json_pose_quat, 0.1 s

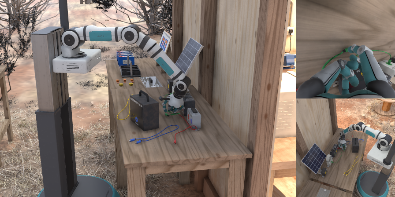R 629 51 34, -35 36 -86, 50 85 15, 36, tips 0 32 90, 22 -7 148, 11 16 146, -16 22 108, 18 6 106. Base. Camera 848 -2126 897, -15 93 -33, 99 16 -1
{"arm": {"position": [0.629, 0.051, 0.034], "rotation": [0.222, -0.235, -0.936, -0.137], "gripper": 0.036, "thumb": [0.000, 0.032, 0.090], "index": [0.022, -0.007, 0.148], "middle": [0.011, 0.016, 0.146], "ring": [-0.016, 0.022, 0.108], "little": [0.018, 0.006, 0.106]}, "base": [0.000, 0.000, 0.000]}

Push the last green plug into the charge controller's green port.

{"arm": {"gripper": 0.039, "thumb": [0.000, 0.028, 0.101], "index": [0.030, -0.010, 0.147], "middle": [0.016, 0.023, 0.145], "little": [0.023, 0.008, 0.091]}}
